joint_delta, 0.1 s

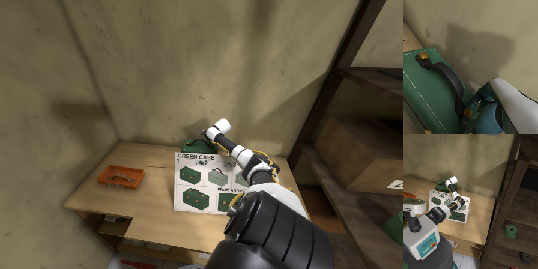R joints 11 56 64 39 -52 26, 411 -709 945, -1 0 -100, 75 -66 0, 5, tips 15 33 124, 16 61 125, 6 43 71, -10 40 62, -21 40 56. Torso joints 451. Base. Head -54 37. Camera 41 -79 1568, 47 -65 -60, -81 -58 0

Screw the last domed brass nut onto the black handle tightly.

R554438485293392761495t501513496i502487496m500500497r500500497l500500498 B500500500
